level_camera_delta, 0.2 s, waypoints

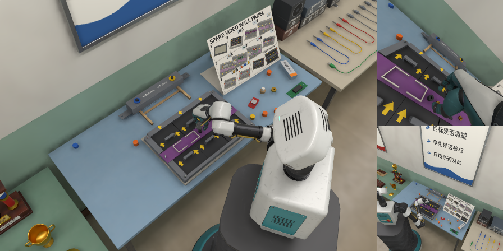R 44 1274 884, 2 100 1, -66 1 75, 20, tips 15 22 125, 15 70 126, 6 43 74, -10 40 66, -22 39 59. Base. Camera 1367, -1 82 57, 100 1 0

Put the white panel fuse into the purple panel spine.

R500500500500500500492t501508498i500494499m500501500r500500500l500500500 B500500500
